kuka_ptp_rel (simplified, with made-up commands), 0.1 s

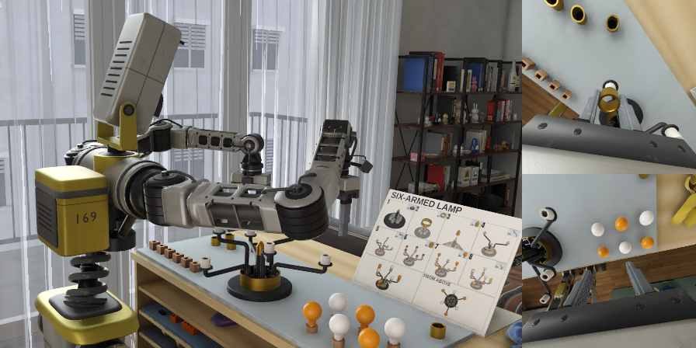R joints 97 70 -73 106 99 -112 36, 390 -350 267, 0 0 -100, 3 -100 0, 60. L joints 101 25 -100 78 -79 87 -94, 514 111 180, 0 0 -100, 56 -83 0, 33. Torso joints 442. Base. Camera -500 -1215 613, 61 77 -18, 79 -62 3

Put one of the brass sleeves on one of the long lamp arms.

L: PTP_REL {A1 -0.56, A2 -0.18, A3 -0.23, A4 0.25, A5 -0.40, A6 -0.63, A7 0.40}
L: GRIP(0.0)
